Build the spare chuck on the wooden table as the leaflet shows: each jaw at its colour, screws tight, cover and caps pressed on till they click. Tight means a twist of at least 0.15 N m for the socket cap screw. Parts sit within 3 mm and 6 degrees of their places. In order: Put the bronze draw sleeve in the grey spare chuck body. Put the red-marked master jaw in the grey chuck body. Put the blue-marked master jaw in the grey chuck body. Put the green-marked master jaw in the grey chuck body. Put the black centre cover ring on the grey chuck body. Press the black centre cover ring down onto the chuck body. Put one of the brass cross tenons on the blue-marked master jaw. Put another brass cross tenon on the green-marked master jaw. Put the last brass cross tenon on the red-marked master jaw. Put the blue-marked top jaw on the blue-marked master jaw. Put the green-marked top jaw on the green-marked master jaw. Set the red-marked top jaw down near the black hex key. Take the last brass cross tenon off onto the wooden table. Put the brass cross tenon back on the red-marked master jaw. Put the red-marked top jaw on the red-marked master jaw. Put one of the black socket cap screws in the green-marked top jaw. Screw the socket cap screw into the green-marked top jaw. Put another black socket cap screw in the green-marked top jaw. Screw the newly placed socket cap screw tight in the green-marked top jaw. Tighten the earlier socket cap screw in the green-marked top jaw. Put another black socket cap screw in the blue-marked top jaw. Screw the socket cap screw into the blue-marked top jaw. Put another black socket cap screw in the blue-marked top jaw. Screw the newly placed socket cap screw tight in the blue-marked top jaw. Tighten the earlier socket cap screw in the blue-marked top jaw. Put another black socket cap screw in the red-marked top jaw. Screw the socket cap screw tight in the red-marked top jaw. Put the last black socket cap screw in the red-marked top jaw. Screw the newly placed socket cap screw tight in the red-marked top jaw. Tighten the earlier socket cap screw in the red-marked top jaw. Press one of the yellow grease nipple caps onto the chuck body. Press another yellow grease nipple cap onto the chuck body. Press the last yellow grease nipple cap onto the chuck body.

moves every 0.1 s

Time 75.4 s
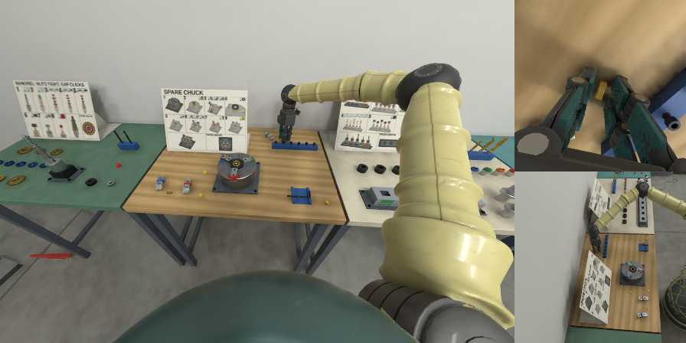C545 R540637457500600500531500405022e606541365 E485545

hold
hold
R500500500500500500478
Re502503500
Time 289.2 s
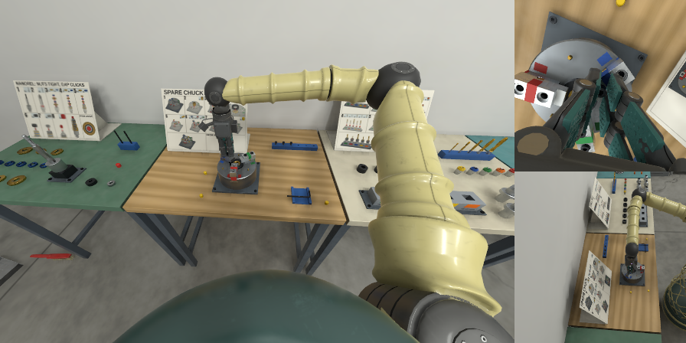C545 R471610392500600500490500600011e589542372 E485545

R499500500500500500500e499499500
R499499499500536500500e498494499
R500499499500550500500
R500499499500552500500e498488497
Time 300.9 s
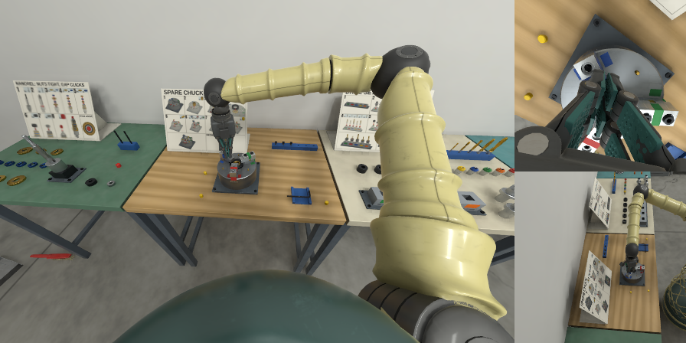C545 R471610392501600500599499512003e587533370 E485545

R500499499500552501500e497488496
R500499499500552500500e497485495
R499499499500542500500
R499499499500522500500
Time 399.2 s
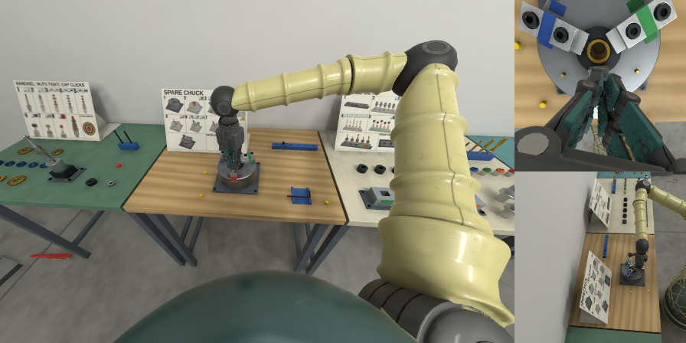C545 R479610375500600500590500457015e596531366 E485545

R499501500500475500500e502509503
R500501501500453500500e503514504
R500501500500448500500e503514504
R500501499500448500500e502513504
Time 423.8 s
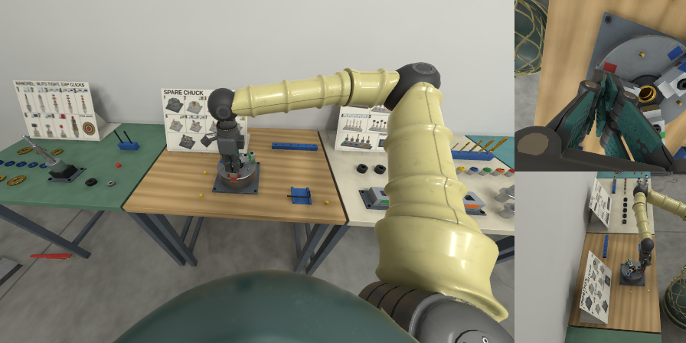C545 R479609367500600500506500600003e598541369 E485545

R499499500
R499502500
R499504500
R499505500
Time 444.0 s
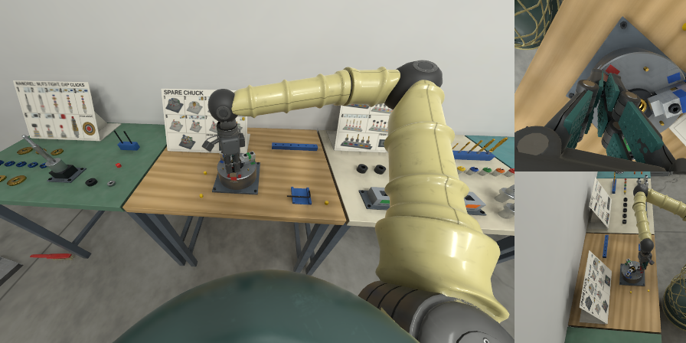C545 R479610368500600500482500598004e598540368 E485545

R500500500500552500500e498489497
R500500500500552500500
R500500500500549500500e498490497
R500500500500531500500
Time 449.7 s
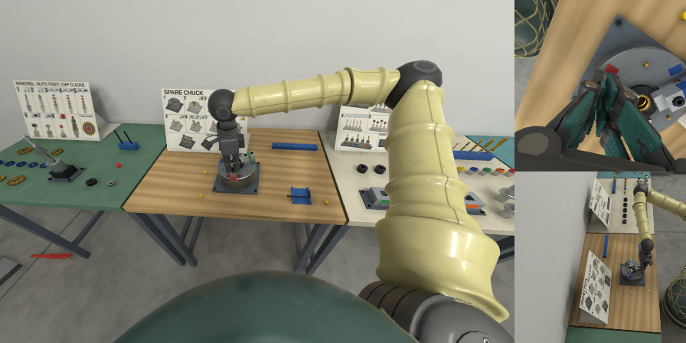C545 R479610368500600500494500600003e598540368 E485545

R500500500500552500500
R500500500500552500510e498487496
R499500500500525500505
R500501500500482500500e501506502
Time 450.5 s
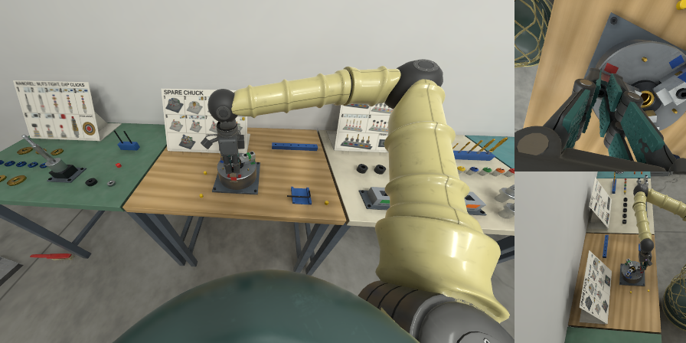C545 R479610368500600500484500599011e598540368 E485545

R499500500500465500489
R500500500500505500500e500500500
R500500500500538500500e499493498
R500500499500551500500e499489497
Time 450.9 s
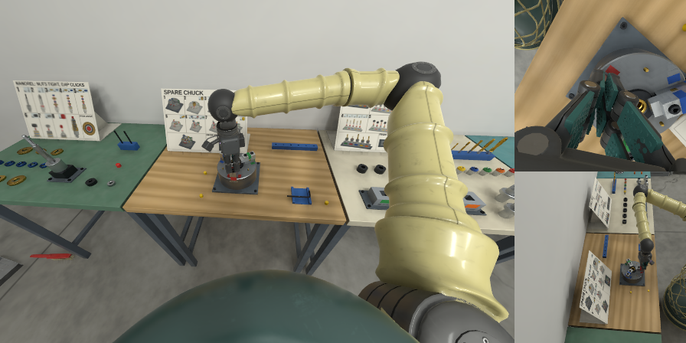C545 R479610368500600500482500598003e598541369 E485545

R500500499500553500500e498488497
R500500500500552500500
R500500500500545500510e498490497
R500500500500508500505
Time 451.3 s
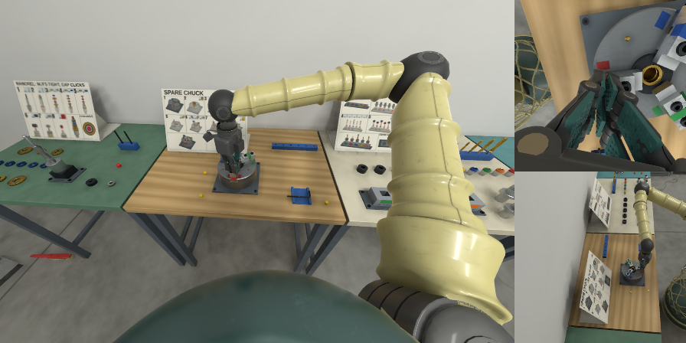C544 R479610368500600500554500584007e597535367 E485545

R500501500500469500500e501508502
R500501500500451500500e501514504
R499500500500447499500
R499499500501448500500e500511503
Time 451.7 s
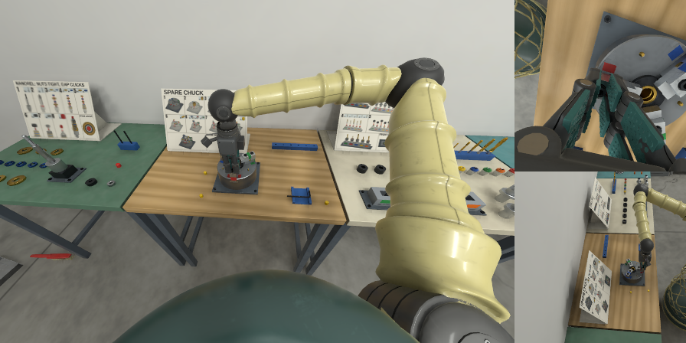C545 R479610368500600500506500600011e597539368 E485545

R499500499500449500489e502515504
R500500499500479500500
R500500500500522500500
R500500500500546500500e499490497
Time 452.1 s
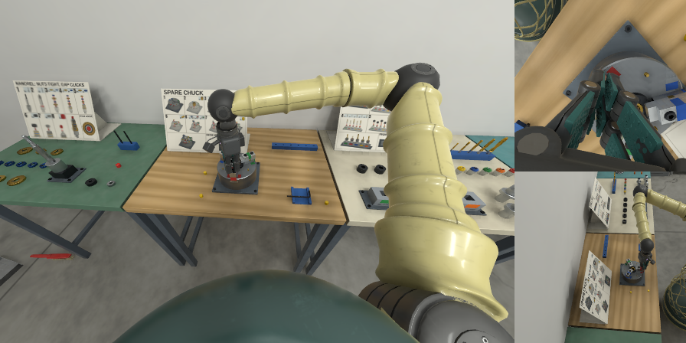C545 R479610368500600500470500596003e598541368 E485545

R500500500500552500500
R500500500500553500500e498489497
R500500500500552500500
R500500500500542500500e499491497
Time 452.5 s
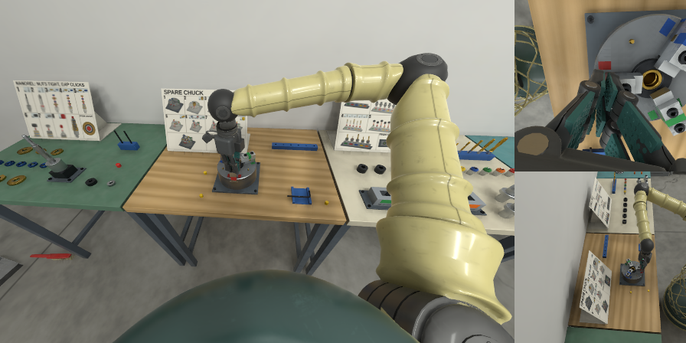C545 R479610368500600500539500592003e597536367 E485545

R500500500500521500500
R500500500500506500500
hold
hold
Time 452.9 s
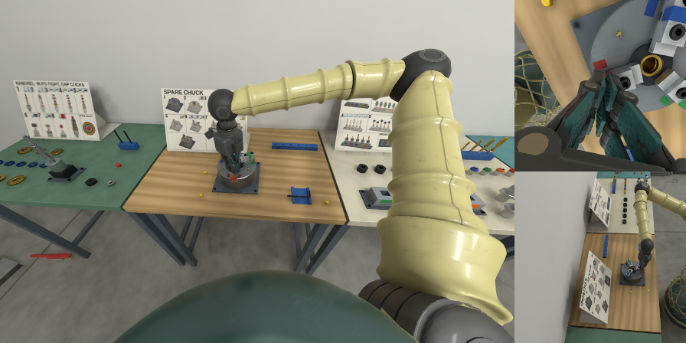C545 R479610368500600500563500577003e597535367 E485545

R500500499500478500510e501506502
R500500499500456500505e502510503
R500501500500448500500e501513504
R499501500500448500500e501513504
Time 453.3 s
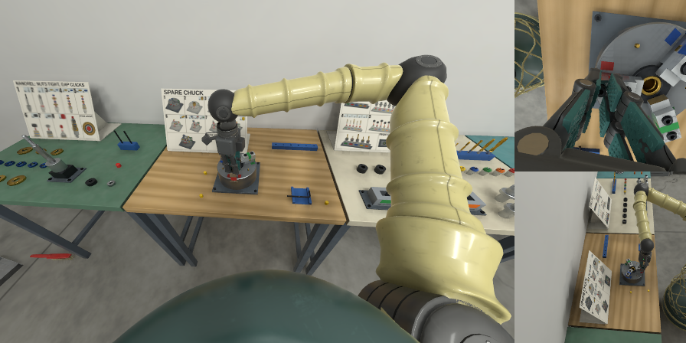C545 R479610368500600500516500599011e598538368 E485545

R499500500500448500500e501511503
R500500500500449500489e501512503
R500500500501479500500
R500501500500522500500e499496499
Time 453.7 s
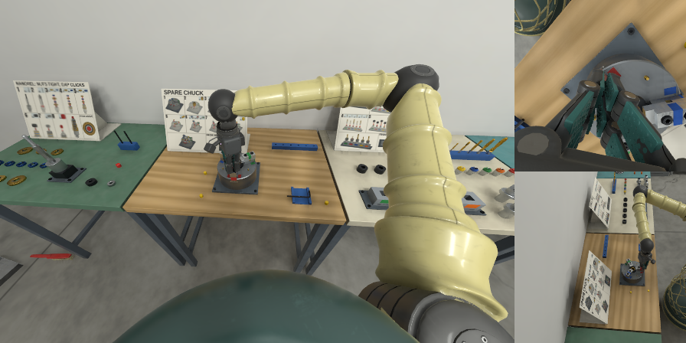C545 R479610368500600500455500589004e598542369 E485545

R500501500500546500500e499490497
R500500500500552500500e498489497
R500500500500553500500
R500500500500552500500e498488497
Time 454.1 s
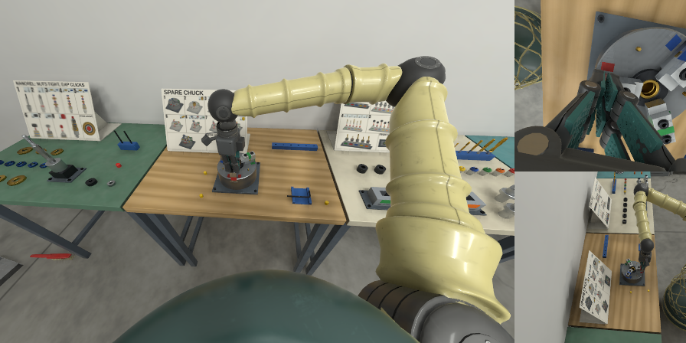C545 R479610368500600500519500598003e597537368 E485545

R500500500500532500510
R500500500500491500505
R499501499500460500500e501510503
R499501499500449500500e501515504
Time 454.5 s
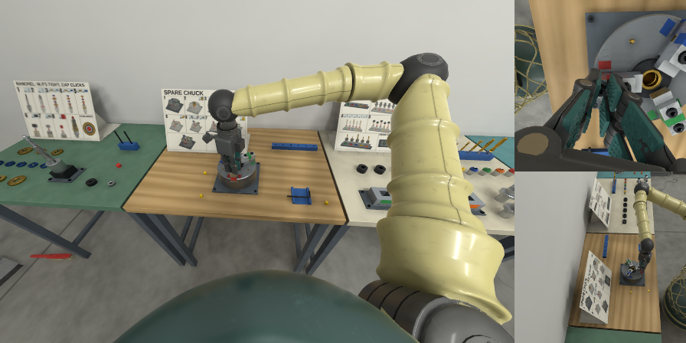C544 R479610368500600500528500596011e597538368 E485545

R499500500500447500500e501514504
R500500500500448499500
R500500500500458500489e501509502
R500500500500496500500
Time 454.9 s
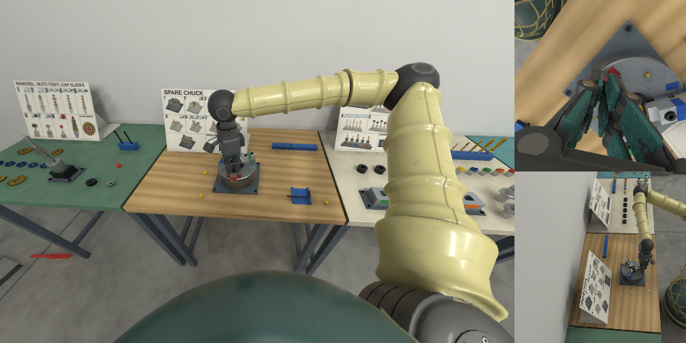C545 R479610368500600500456500590005e598542369 E485545

R500501500500534500500e500493498
R500501499500549500500e499492498
R499500499500552500500
R499500499500553500500e498488497
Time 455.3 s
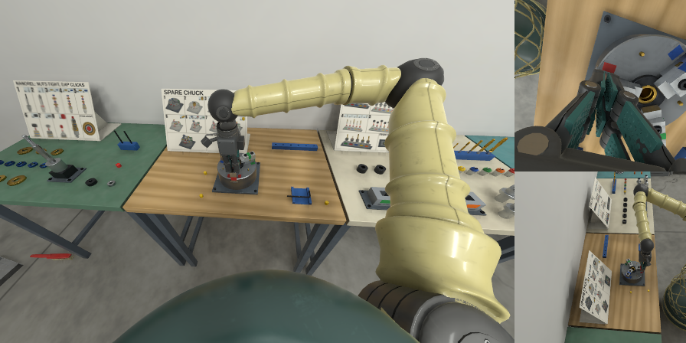C545 R479610368500600500517500599003e597538368 E485545

R500500499500550500510
R500500500500517500505e500497499
R500500500500475500500
R500501500500453500500e502514504
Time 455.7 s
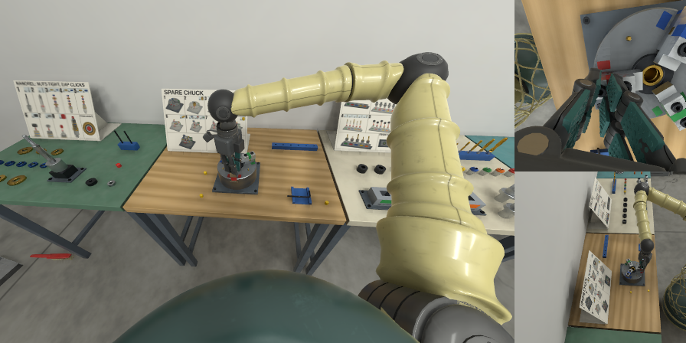C545 R479610368500600500539500592011e597537367 E485545

R499500500500448500500
R499500500500448500500e501511503
R500500500500448500500e501513503
R500500500500471500489
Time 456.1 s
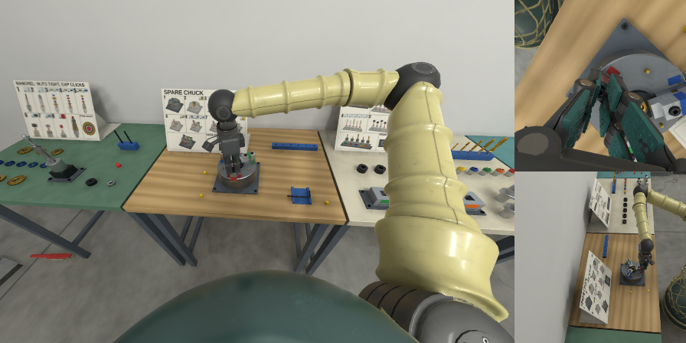C545 R479610368500600500462500592011e598542369 E485545

R500500500500514500500e498499500
R500500499501543500500
R500500499500551500500e499489497
R500500499500552500500
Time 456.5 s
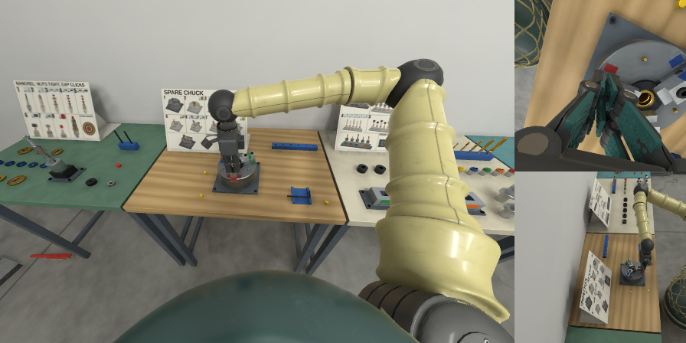C544 R479610368500600500506500600003e598539368 E485545

R500500500500552500500e498489497
R500500500500539500510
R499500500500500500505
R499500500500464500500e501509503
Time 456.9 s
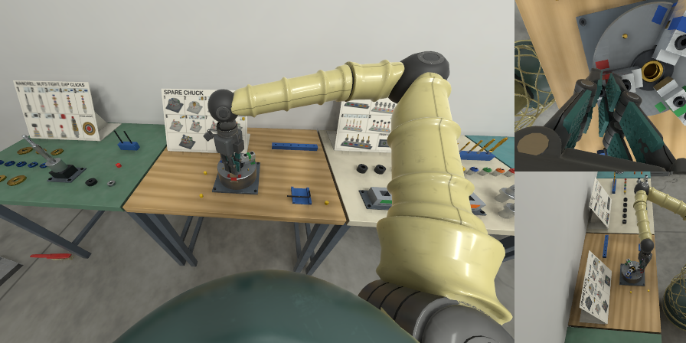C545 R479610368500600500548500588016e597536367 E485545

R500501500500450500500
R500500501500448500500e502512503
R500500500500448500500e500515504
R499500499500453500489
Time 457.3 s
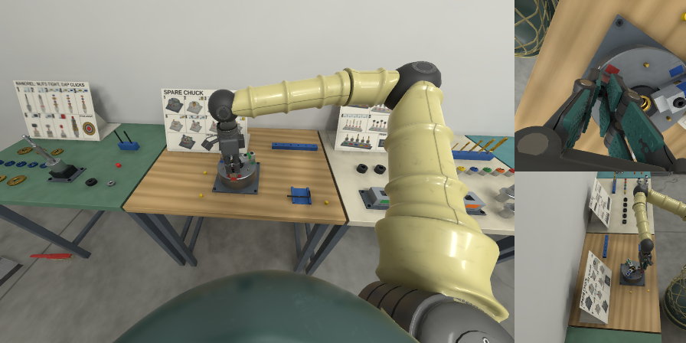C545 R479610368500600500473500596011e598542369 E485545

R500500500501487500500e500501500
R500501500501528500500e499496499
R500500500500548500500
R500500500499552500500e498488497
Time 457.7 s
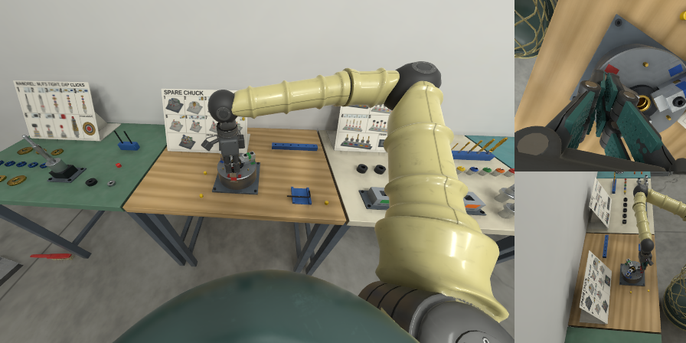C545 R479610368500600500493500600003e598540368 E485545

R500500500500553500500e499490497
R500500500500552500510
R500500500500525500505e499494498
R500501499500482500500
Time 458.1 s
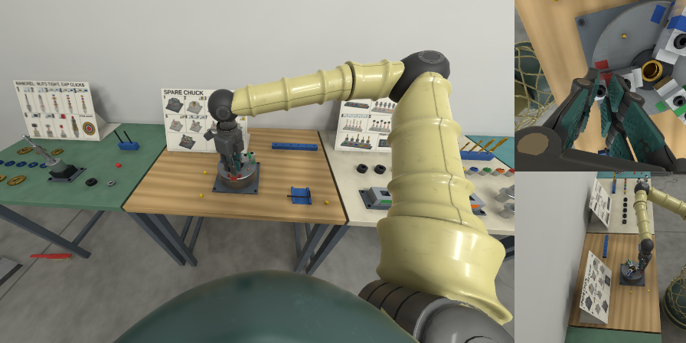C544 R479610368500600500554500584014e597536367 E485545

R500501500500455500500e501513504
R499500500500448500500
R499500500500448500500e500514504
R500500499500448499500
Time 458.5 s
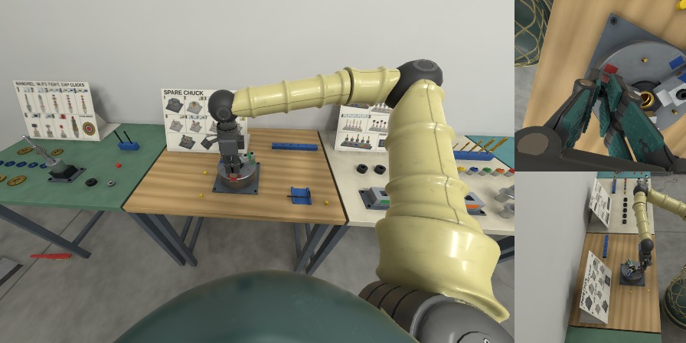C545 R479611368500600500494500600011e598541369 E485545

R500500500500464500489e501508502
R500500500500505500500
R500500500500538500500e499493498
R499500500501551500500e499492498
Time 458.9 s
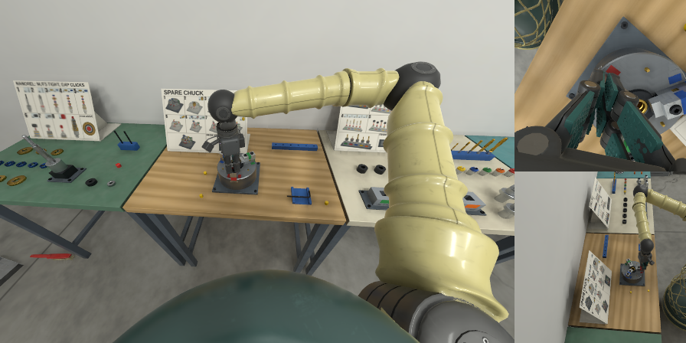C545 R479610368500600500482500598003e598541369 E485545

R500500500500553500500
R500500500500553500500e499487496
R499500500500545500510
R499500500500508500505e500499500
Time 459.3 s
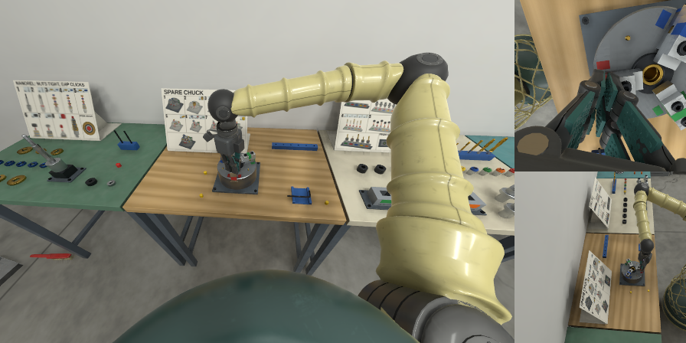C545 R479610368500600500548500588003e597536367 E485545

R500500500500469500500
R500501500500451500500e502513504
R500500500501448500500e502514504
R500501500501447500500e501513503
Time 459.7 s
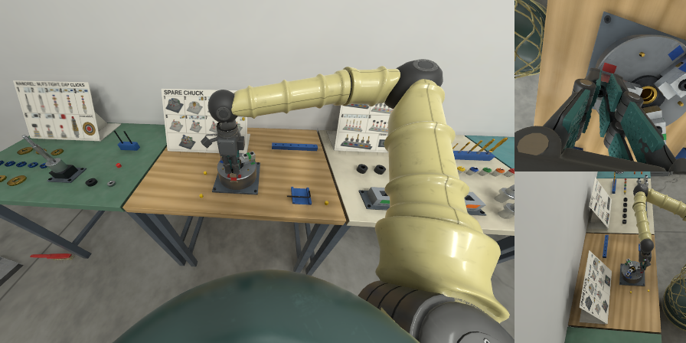C545 R479611368500600500497500600011e598540368 E485545

R499500499500449500489e500512503
R500501500500479500500
R500500500500521500500e499495499
R500500500500546500500e498489497
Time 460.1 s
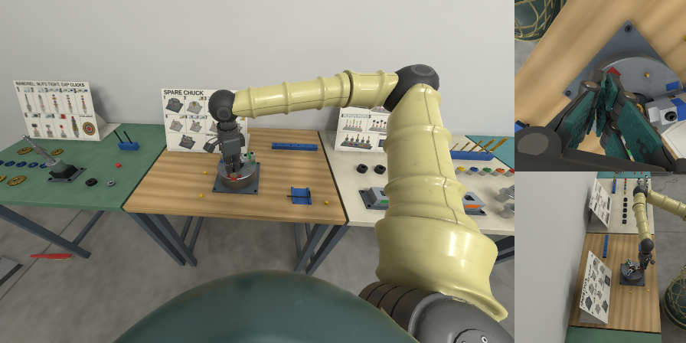C545 R479611368500600500470500595003e598542369 E485545

R500500500500553500500e498489497
R500500500500553500500
R500500500500552500500e498488497
R500500500500542500500
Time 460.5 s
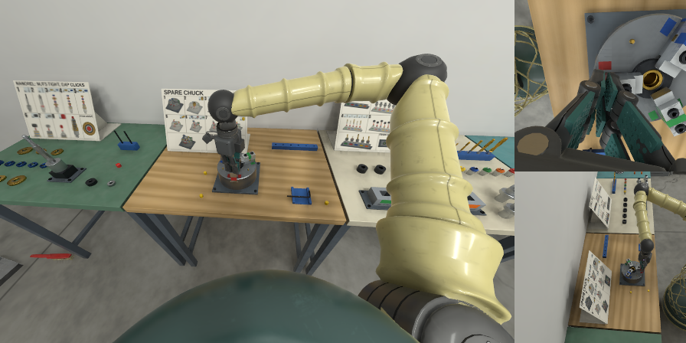C545 R479611368500600500548500588003e597537368 E485545

R500500500500521500500
hold
hold
R499500500500478500510e501507502
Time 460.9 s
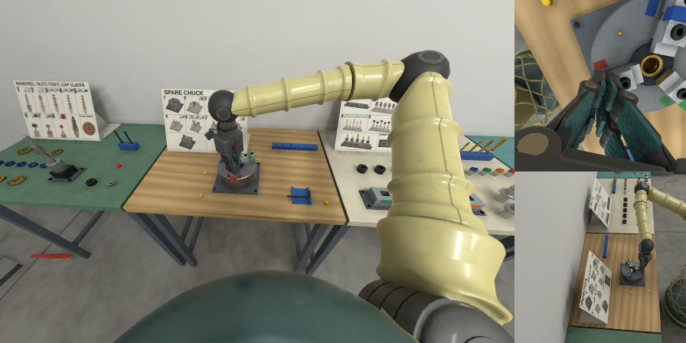C545 R479611368500600500563500578003e597535367 E485545

R499500500500456500505e501511503
R500501500500448500500e502512503
R500501500500448500500e500514504
R500501500500448500500
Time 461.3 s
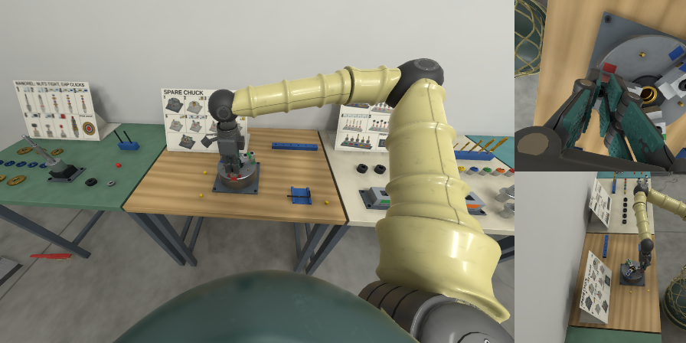C545 R479610368500600500497500600011e598540369 E485545

R499501500500449500489e501511503
R499501500501479500500
R500501500500521500500e499497499
R500501500500546500500e499492498
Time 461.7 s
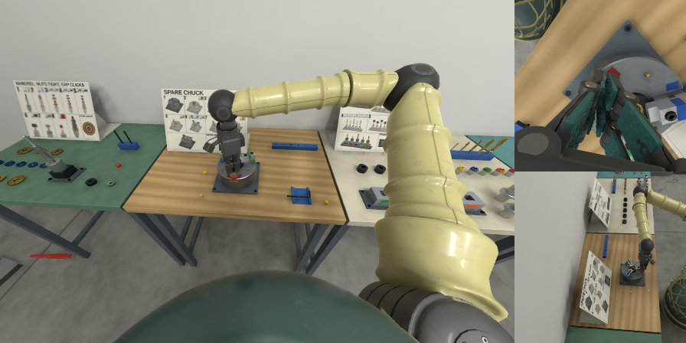C545 R479610368500600500471500596003e598542369 E485545

R500500500500552500500e499489497
R500500500500553500500e498488497
R500500500500552500500
R500500500500532500510e499493498
